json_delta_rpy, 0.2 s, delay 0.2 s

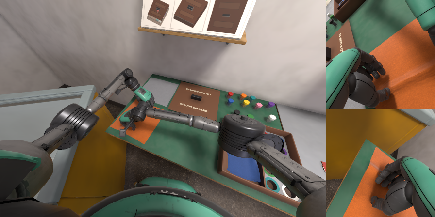R 386 241 24, 0 0 -100, 34 94 0, 27, tips 15 26 124, 21 68 126, 4 68 126, -12 69 122, -27 71 109. L 537 188 27, -1 0 -100, 32 95 -1, 27, tips 14 -26 124, 21 -68 125, 4 -68 125, -13 -69 122, -28 -70 109. Base. Head 8 46. Camera 120 11 560, 62 10 -78, 14 -99 -1

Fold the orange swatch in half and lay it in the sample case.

{"right": {"grip": 0.41, "thumb": {"thumb_x": -0.1, "thumb_y": -2.7, "thumb_z": 0.0}, "index": {"index_x": 0.0, "index_y": 2.8, "index_z": 0.0}, "middle": {"middle_x": 0.0, "middle_y": 2.8, "middle_z": 0.0}, "ring": {"ring_x": 0.0, "ring_y": 3.4, "ring_z": 0.0}, "little": {"little_x": -0.2, "little_y": 2.8, "little_z": 0.0}}, "left": {"position": {"x": 0.3, "y": 0.1, "z": 1.2}, "grip": 0.43, "thumb": {"thumb_x": 0.0, "thumb_y": 2.9, "thumb_z": 0.0}, "index": {"index_x": 0.1, "index_y": -3.2, "index_z": 0.0}, "middle": {"middle_x": 0.0, "middle_y": -2.2, "middle_z": 0.0}, "ring": {"ring_x": 0.0, "ring_y": -3.2, "ring_z": 0.0}, "little": {"little_x": 0.0, "little_y": -3.2, "little_z": 0.0}}}
